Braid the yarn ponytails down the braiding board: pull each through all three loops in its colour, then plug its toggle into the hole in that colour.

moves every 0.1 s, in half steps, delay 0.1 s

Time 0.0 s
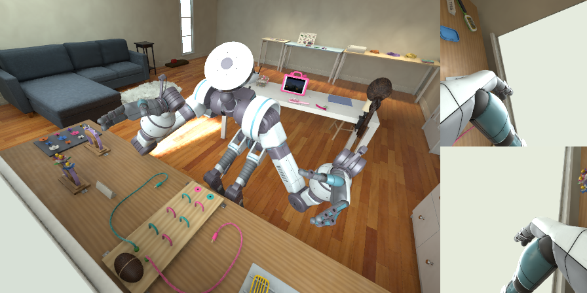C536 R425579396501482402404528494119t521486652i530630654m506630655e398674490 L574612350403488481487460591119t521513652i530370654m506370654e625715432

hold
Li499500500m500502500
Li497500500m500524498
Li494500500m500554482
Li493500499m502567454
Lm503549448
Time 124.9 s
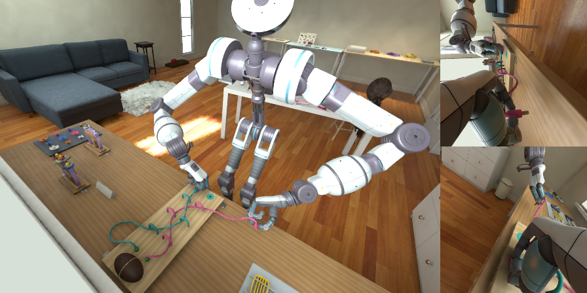C536 R482696427500600499582500442000t524548632i527569635m509555579e415644544 L546687369454556432583500444003t524461634i527429636m509445582e688601415

hold
R500500500t500499500i500502500
R498486498t500498500
R496474494502500498500t500496500i500503500
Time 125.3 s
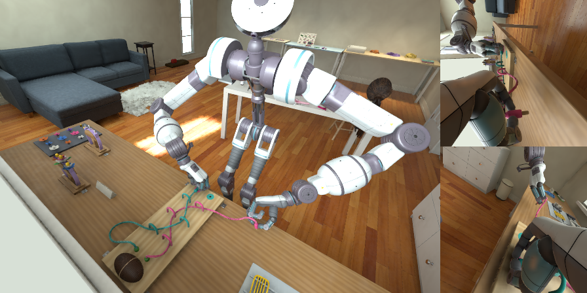C536 R483696428500600500582500442000t524546632i527571635m509554580e415644543 L546687369454556432583500444003t524461634i527429636m509445582e688601415

R491476487511500491500t500493500i499507500m500500504
R487488481519500487500t500490501i499510500m500500508
R482496477525500482500t500491501i499509500
R484500475529500480500m500501508
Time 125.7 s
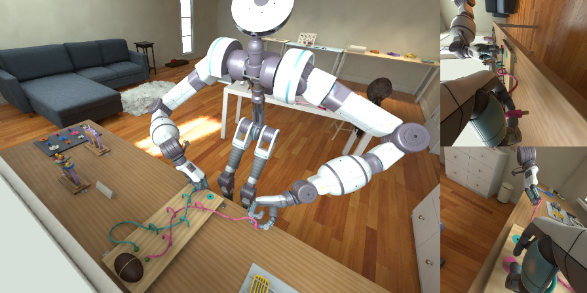C536 R481692425507599509582500442008t524538632i526579635m509554586e414643538 L546687369454556432583500444003t524461634i527429636m509445582e688601415

R484500477527500480500
R489500481523500484500m500500504
R493500488513500491500m500500502
R498500496
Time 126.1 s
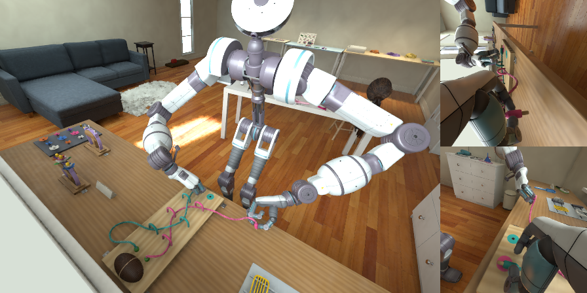C536 R478692421520594527582500442014t524534633i526582635m509554592e415643528 L546687369454556432583500444003t524461634i527429636m509445582e688601415

hold
hold
R498506504506496498500
R496514506512492493500
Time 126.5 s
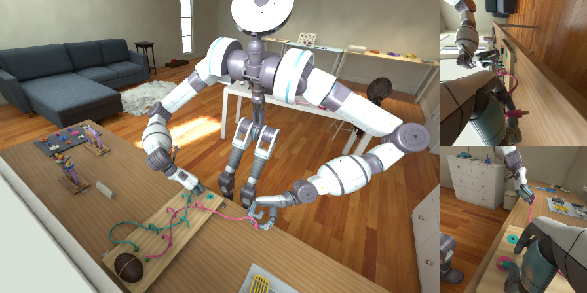C536 R478692422520594528582500443014t524534633i526582635m509554593e415644527 L546687369454556432583500444003t524461634i527429636m509445582e688601415

R494518506512490493500
R496520504510492495500t500501500i500499500
R498520504506496498500t500504500i500496500
R500520502
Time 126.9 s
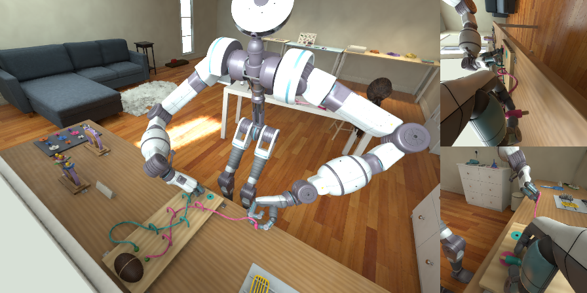C536 R477696423522590537585500448013t524534633i526582635m509554593e416644523 L546687369454556432583500444003t524461634i527429636m509445582e688601415

R500512500t500504500i500496500
R500504500i501496500
Ri500496501
Rt499502501i500496501
